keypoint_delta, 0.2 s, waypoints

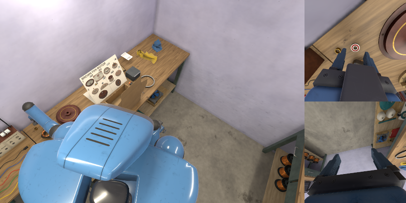R 197 1203 572, 31 88 36, -76 0 65, 94. L -749 1316 622, 0 100 0, 98 0 19, 55. Base. Camera 1380, 9 83 56, 99 -11 0

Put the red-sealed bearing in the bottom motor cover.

R500500500 L500506499500500501500500501 B500500500
